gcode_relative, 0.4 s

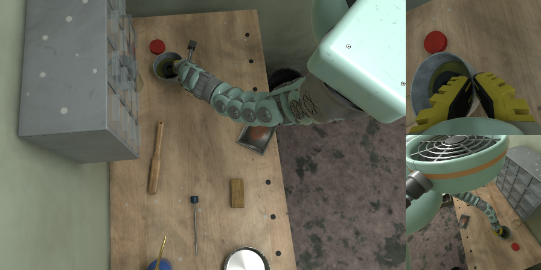R 198 -439 962, -35 -50 -79, -66 73 -16, 1. Camera 565 -49 1980, -20 -16 -97, -64 77 1

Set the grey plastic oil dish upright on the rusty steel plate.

G91 G1 X1.2 Y2.2 Z9.7 A-2.8 B-1.8 C-1.5 S0.0
